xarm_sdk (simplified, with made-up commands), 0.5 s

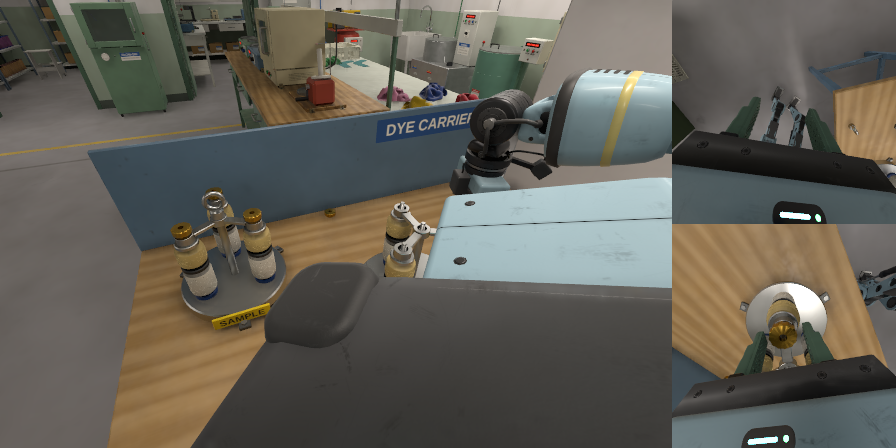R 82 -599 219, 0 0 -100, -38 93 0, 50. L 398 253 317, 0 1 -100, 31 -95 -1, 64. Base. Head -66 38. Camera 124 -79 577, 32 -72 -61, -91 -41 0
right.set_servo_cartesian([82.0, -598.6, 218.8, 180.0, 0.1, -157.7])
right.set_gripper_position(388)
left.set_servo_cartesian([397.8, 252.9, 316.7, -179.7, -0.2, 17.9])
left.set_gripper_position(492)
base.move(0.0, 0.0, 0.0)
head.move(-65.9, 37.8)

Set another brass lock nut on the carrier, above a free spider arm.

right.set_servo_cartesian([89.5, -595.9, 274.5, 180.0, 0.1, -157.6])
left.set_servo_cartesian([397.8, 252.9, 316.8, -179.7, -0.2, 17.9])
base.move(0.1, 0.0, 0.0)
